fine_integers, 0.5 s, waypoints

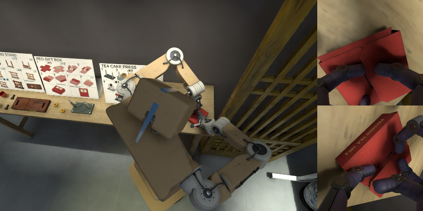R 354 54 45, 22 51 -83, 33 77 55, 0, tips 0 0 146, 0 11 108. L 369 121 35, 13 -1 -99, 99 -5 13, 12, tips 0 14 130, 0 -14 131. Base. Camera -91 -234 1148, 23 42 -88, 82 -56 -5
35405,5370,4489,5796,28399,8545,0,0,13,14603,0,1143,10816,36944,12080,3525,22102,20931,1365,1214,0,1446,13022,0,-1428,13055,0,0,0

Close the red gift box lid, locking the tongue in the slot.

35387,5367,4107,5834,28415,8492,411,0,-952,14998,0,1155,10808,36043,11946,3087,23350,22111,-1060,1170,0,1429,13035,0,-1366,13055,-8,5,3
